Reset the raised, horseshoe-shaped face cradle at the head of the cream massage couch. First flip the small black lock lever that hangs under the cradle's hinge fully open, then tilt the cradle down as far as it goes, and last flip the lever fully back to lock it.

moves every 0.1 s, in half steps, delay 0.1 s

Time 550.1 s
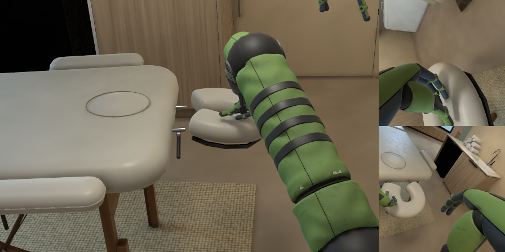C528 R593615601500600500440500580118t515472641i523610644m506610644e665552504 L515685600446566552416465458033t515479647i525426647m506438644e524590477

L434512403501512535500i498511498
L421544418501508535500i498510498
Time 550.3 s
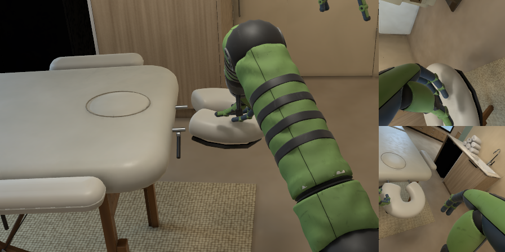C528 R593615601500600500440500580118t515472641i523610644m506610644e665552504 L510683592442560555419456462031t515480647i525430646m506438644e523584473

L417564433503506536500i499506498
L417582459503504536500
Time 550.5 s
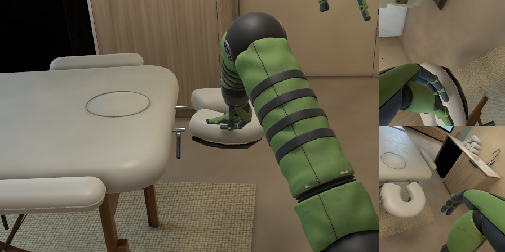C528 R593615601500600500440500580118t515472641i523610644m506610644e665552504 L502687585437553557423448463028t515479647i523437645m506438644e524583472

L420592484503504536500
L429594516505502535500e546584571
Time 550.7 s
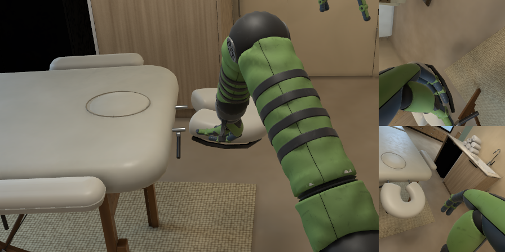C528 R593615601500600500440500580118t515472641i523610644m506610644e665552505 L495694582433545559428440464027t515479647i523438644m506438644e527587476

L436590540505498535500e556606579
L446576558507496531500e563616578
